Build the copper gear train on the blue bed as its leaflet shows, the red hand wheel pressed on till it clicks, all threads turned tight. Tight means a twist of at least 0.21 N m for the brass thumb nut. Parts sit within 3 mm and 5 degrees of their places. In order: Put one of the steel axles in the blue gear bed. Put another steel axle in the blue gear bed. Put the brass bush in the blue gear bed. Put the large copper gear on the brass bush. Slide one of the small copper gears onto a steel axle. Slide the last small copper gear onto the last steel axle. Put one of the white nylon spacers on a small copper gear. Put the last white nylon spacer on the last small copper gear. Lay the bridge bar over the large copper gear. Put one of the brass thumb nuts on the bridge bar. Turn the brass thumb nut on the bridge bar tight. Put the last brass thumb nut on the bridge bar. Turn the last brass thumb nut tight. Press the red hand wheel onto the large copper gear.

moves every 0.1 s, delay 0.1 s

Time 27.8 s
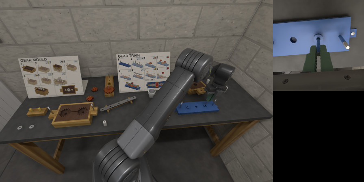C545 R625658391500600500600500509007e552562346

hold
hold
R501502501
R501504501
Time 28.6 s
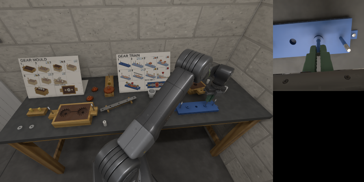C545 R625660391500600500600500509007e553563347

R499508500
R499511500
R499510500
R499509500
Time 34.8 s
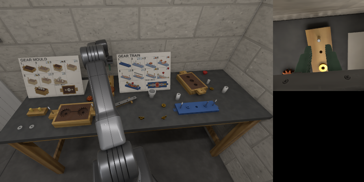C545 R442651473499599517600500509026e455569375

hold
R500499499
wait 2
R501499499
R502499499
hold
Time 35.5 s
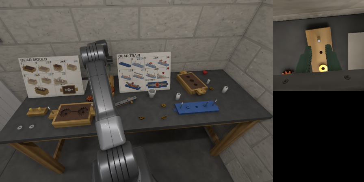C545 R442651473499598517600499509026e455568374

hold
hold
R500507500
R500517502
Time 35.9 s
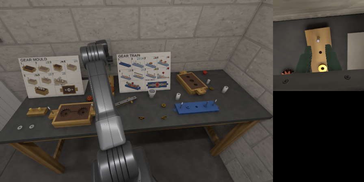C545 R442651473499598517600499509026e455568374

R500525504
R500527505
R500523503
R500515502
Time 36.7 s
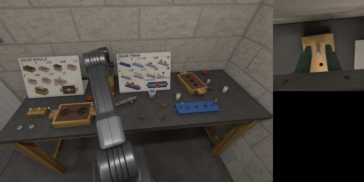C545 R442666476499598517600499509026e454577378

hold
R500499499500500500500
hold
hold
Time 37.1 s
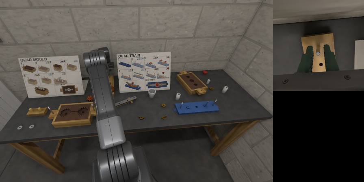C545 R442666476498598517600500509009e454577379

hold
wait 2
R500489499
R501477499
R501462498
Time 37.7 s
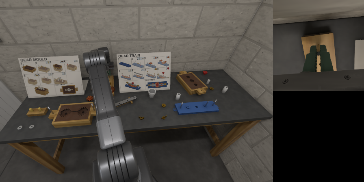C545 R442664476499599517600500509006e455577378

R501453495
R503450487
R506455476
R509467463
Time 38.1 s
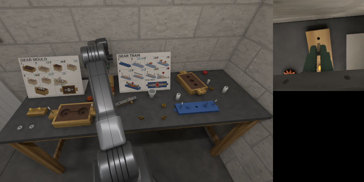C545 R443646473498598517600500509006e456566373

R512481454
R516492450
R521497451
R530499455
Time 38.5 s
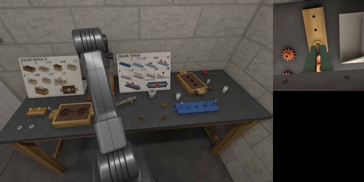C545 R448636455498598518600500509006e460545359

R537499461
R544499468
R547499474
R550500478
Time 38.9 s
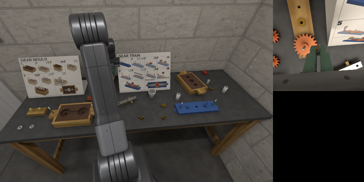C545 R460636440498598518600500509006e469533348

R551499480
R551499480
R550499480
R550499480
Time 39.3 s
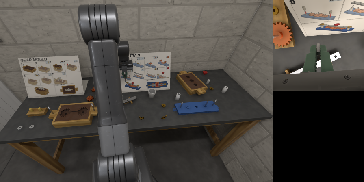C545 R485636429498598517600500509006e479527342

R551499481
R551499481
R550499481
R550499480
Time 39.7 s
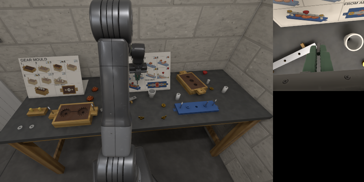C545 R504636422498598517600500509006e488525338

R550499480
R550499480
R550499481
R550499481
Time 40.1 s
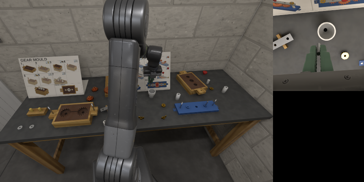C545 R529636412498598517600500509006e497524335

R550499481
R550499480
R550499480
R550499480
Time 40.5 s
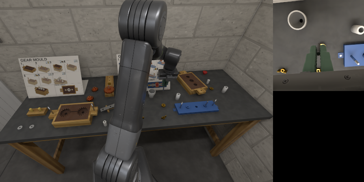C545 R551636404498598517600500509006e507524333

R550499481
R549500481
R549504481
R546514482
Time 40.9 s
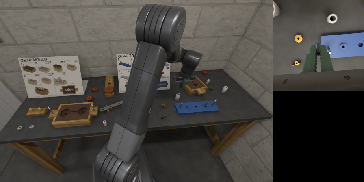C545 R573636396498598517600500509006e518527332

R540525484
R529536489
R518541493
R508535496
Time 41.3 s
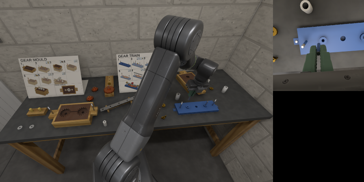C544 R590647389498598517600500509006e530534335

R502524498
R499511499
hold
hold
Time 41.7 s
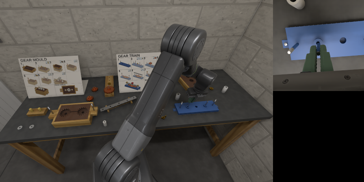C545 R593658388498598517600500509006e535540339

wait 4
R498499500
hold
hold
hold
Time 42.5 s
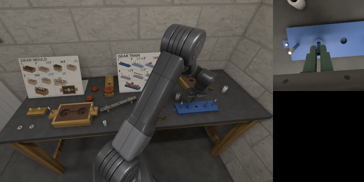C545 R592658389499598517600500509006e535540339

R499502499
R499504499
R499506499
R500506499
R500508500
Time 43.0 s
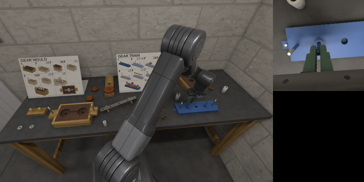C545 R592660389498598517600500509006e536540339

R499510499
R499511499
R499510499
hold
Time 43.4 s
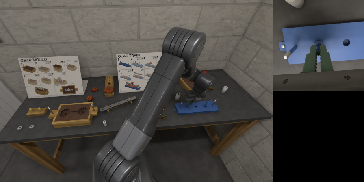C545 R592665389498598517600500509006e537543341

R499501499
hold
hold
R499501500499500500520
hold
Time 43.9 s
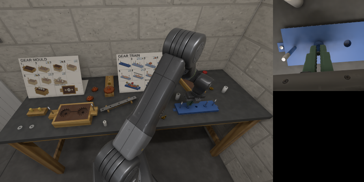C545 R592666389499598517600500509006e538543341

R499501499500500500500
hold
hold
hold
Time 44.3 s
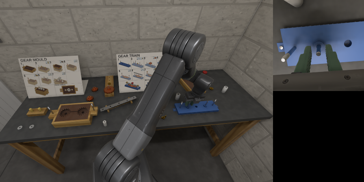C545 R592666388499599517600500509026e538543342

hold
hold
R500488500
R498476500
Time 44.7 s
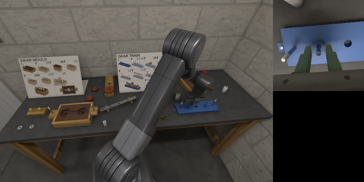C545 R592666388498599517600500509026e537543342

R490465502
R479460506500500500514
R465466511499500500500
R455477514498500500500
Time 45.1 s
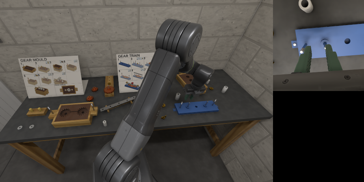C544 R586651391499599517600500509028e531536337

R449489516498500500500
R447496517498500500500
R447499517
R447499517499500500500
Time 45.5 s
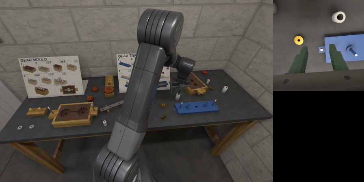C545 R567647397499599514600500509040e517530337

R447499517498500500500
R447499517
R447500517499500500500
R447499516499500500500
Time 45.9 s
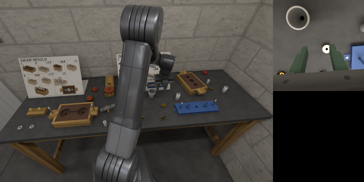C545 R541647406500599511600499509040e506528340

R448499517498500501500
R447499517
R447500517499500500500
R447499516499500500500
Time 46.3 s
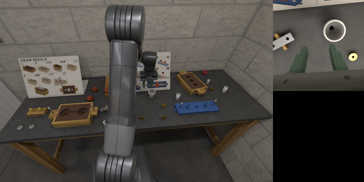C545 R519647414499600509600500509040e495528343

R448499516498500500500
R448499516
R447500516499499500500
R447499517499499500500
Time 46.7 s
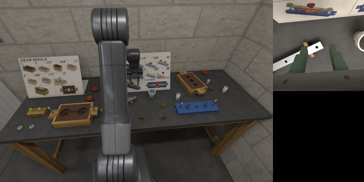C545 R496647422500600506600499509040e484530346

R448499518498500501500
R448499518
R449500520499500500500
R451499523499500500500
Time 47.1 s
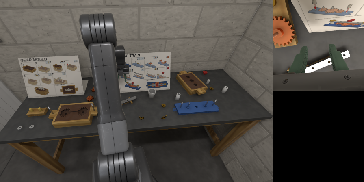C545 R473647430500600504600500509040e473535351

R453499528498500500500
R456501531
R460506532499500500500
R466511530499500501500
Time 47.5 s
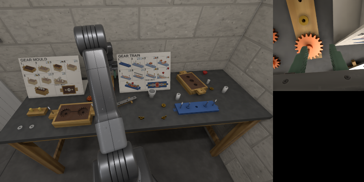C545 R453647443501600501600499509040e463545359

R479517520
R491518509
R498510501500500500500
R500503499
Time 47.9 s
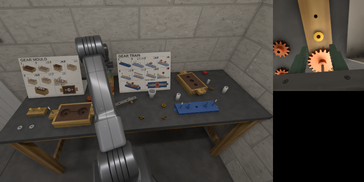C545 R445654451500600500600500509040e457556367

hold
hold
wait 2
R501499499
R502499499
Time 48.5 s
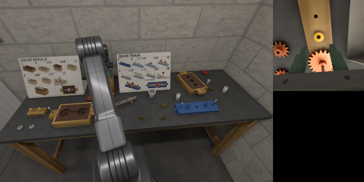C545 R445655451500600500600500509040e457557368

hold
hold
hold
R500509500
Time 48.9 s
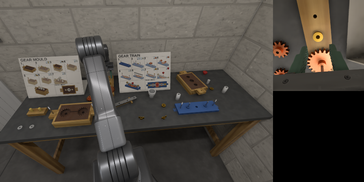C545 R446655451500600500600500509040e457557368

R500519501
R500528501
R500531501
R500527500
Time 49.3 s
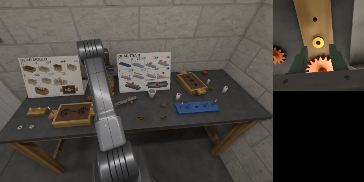C545 R445662452500600500600500509040e456561370

R500518500
R500508499
hold
hold
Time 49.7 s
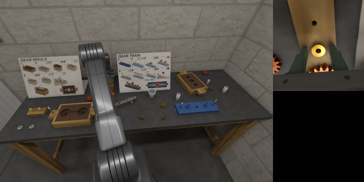C545 R445671452500600500600500509040e455565373

R501499500500500500460
hold
hold
hold
hold
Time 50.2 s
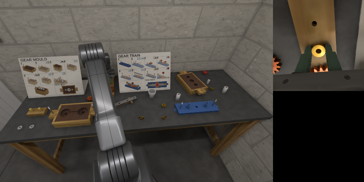C545 R446671452500600500600500509025e455565373

hold
R500489499
R500476499
R501460498
R502451496
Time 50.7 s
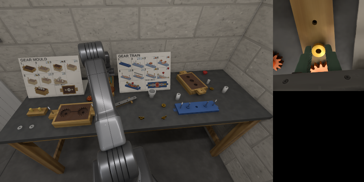C545 R446667452500600500600500509025e456563371

R508449490
R516454483500500500500
R528471475
R540490469
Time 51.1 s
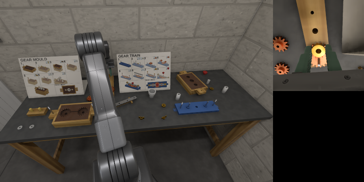C545 R449646448500600500600500509025e460550363

R548499471
R551499476
R552499480
R552499482
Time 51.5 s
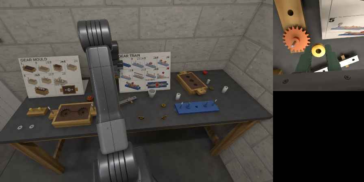C545 R468644436500600500600500509025e470539356

R553499482
R553500482
R553499482
R553499482
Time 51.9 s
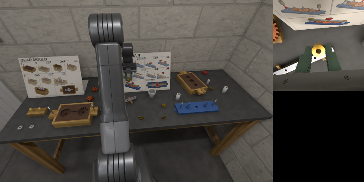C545 R491644429500600500600500509025e481534352

R552499483
R552499482
R553499482
R553499482
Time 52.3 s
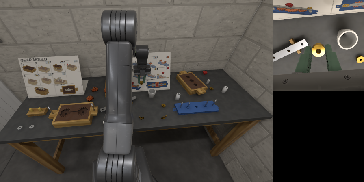C545 R514644421500600500600500509025e491532348

R552499482
R552499482
R552499482
R552499483
